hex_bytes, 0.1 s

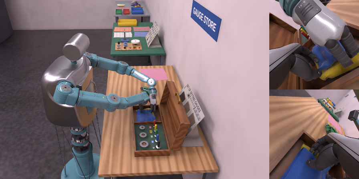R 57 1096 1421, 0 100 0, 1 0 100, 22, tips 15 28 124, 24 66 125, 6 65 125. L 145 1097 1425, 0 100 0, -16 0 99, 23, tips 15 -28 124, 24 -66 126, 7 -66 125. Base. Camera 1143, 0 53 84, 100 0 0

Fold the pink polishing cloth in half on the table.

8007EF76D800800800C328017E87FD80480E7F880081A80080380C77B800800800C388008008008007F38008037F2802800800800
